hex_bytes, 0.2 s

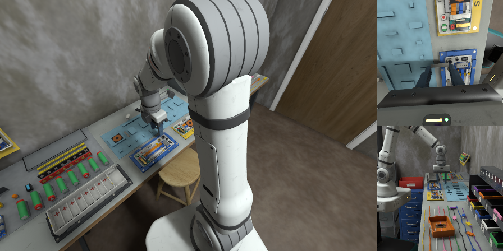R -135 511 454, 0 100 0, 71 0 -70, 42. Camera 557, 0 73 68, 100 0 0

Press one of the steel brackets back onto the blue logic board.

7289A6810800800800A55
